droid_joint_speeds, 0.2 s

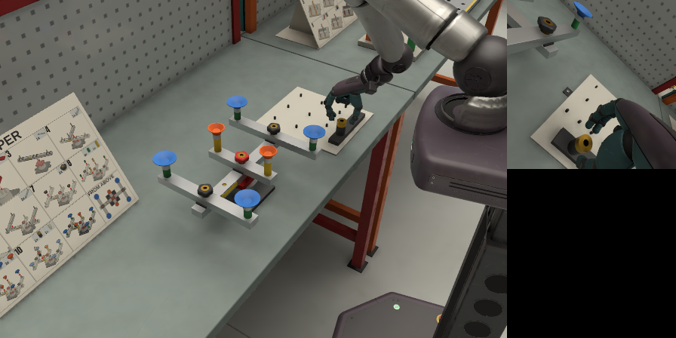R joints 15 65 -40 124 -51 -62 33, 352 -243 75, 0 -1 -100, 99 -13 0, 41, tips 15 19 124, 23 75 126, 7 75 125, -10 40 67, -21 39 59. Torso joints 864. Base. Camera 165 952 909, 27 -71 -65, -94 -35 0

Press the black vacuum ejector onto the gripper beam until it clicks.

[0.03, 0.19, 0.07, -0.09, 0.14, -0.06, -0.06, 0.57, 0.000, 0.000, 0.000, 0.000, 0.000, 0.000, 0.000, 0.000, 0.000, 0.000, 0.000, 0.000, 0.000, 0.000, 0.000, 0.002, 0.000, 0.000, 0.00]
